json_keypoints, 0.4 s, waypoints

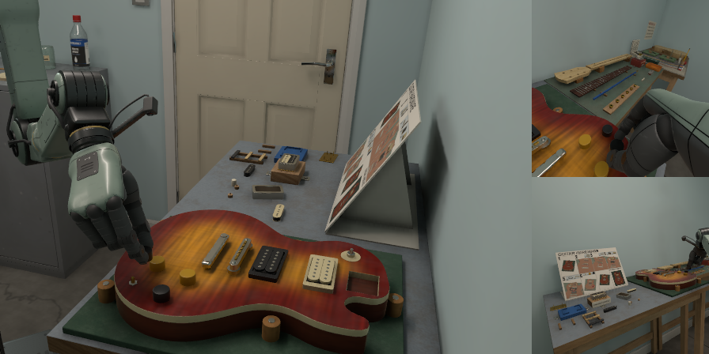R 172 -539 113, 35 -22 -91, -49 -87 2, 9, tips 21 36 149, 22 74 150, 9 54 75, -14 51 67. Base. Camera 8 -1155 498, 48 79 -39, 86 -50 5
{"arm": {"points": [130.2, -513.5, 222.5, 179.2, -526.8, 112.9, 165.2, -552.0, 113.4], "thumb": [20.8, 36.1, 148.6], "index": [21.9, 73.9, 149.9], "middle": [8.5, 54.3, 75.3], "ring": [-13.6, 51.4, 66.9]}, "base": [0.0, 0.0, 0.000]}

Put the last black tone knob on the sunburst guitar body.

{"arm": {"points": [110.0, -519.1, 208.2, 158.0, -535.8, 99.1, 148.1, -553.2, 99.2], "thumb": [22.7, 49.1, 145.0], "index": [23.4, 61.9, 146.1], "middle": [8.4, 53.8, 76.1]}}
